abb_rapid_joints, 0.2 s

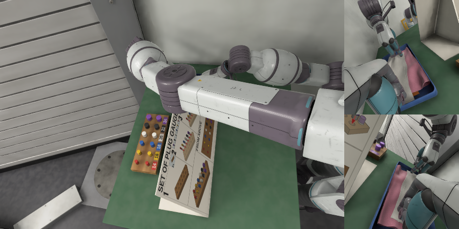R joints 29 14 -40 110 13 -81 18, 576 54 33, -3 -2 -100, 89 46 -3, 0, tips 30 55 100, 25 64 155, 8 54 93. L joints 85 17 -102 37 126 -89 -125, 763 150 37, 0 0 -100, 75 66 0, 0, tips 30 -54 100, 26 -60 153, 8 -55 93. Torso joints 554. Base. Camera 122 564 945, 47 -27 -84, -68 -72 -14
T_ROB_R: MoveAbsJ [28.9,14.2,-39.7,110.1,13.2,-80.8,18.0], vmax, fine, tool0;
T_ROB_R: g_MoveTo 0.0;
T_ROB_R: Set_thumb [29.9,54.6,99.9];
T_ROB_R: Set_index [25.1,63.6,154.7];
T_ROB_R: Set_middle [8.2,54.0,93.4];
T_ROB_L: MoveAbsJ [85.1,17.2,-101.6,36.8,125.9,-88.9,-124.7], vmax, fine, tool0;
T_ROB_L: g_MoveTo 0.0;
T_ROB_L: Set_thumb [29.9,-54.4,99.8];
T_ROB_L: Set_index [26.2,-60.0,153.5];
T_ROB_L: Set_middle [8.2,-54.5,93.2];
Set_torso [553.6];
Set_base [0.0,0.0,0.0];

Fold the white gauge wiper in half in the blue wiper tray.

T_ROB_R: MoveAbsJ [29.5,14.3,-39.3,111.7,13.9,-82.9,18.1], vmax, fine, tool0;
T_ROB_R: Set_thumb [29.9,54.4,99.9];
T_ROB_R: Set_index [25.1,62.6,154.7];
T_ROB_R: Set_middle [8.4,54.0,93.7];
T_ROB_L: MoveAbsJ [87.0,19.1,-103.5,41.0,128.1,-88.0,-123.3], vmax, fine, tool0;
T_ROB_L: Set_thumb [30.1,-55.3,99.7];
T_ROB_L: Set_index [26.2,-58.8,153.5];
T_ROB_L: Set_middle [8.9,-54.2,93.6];
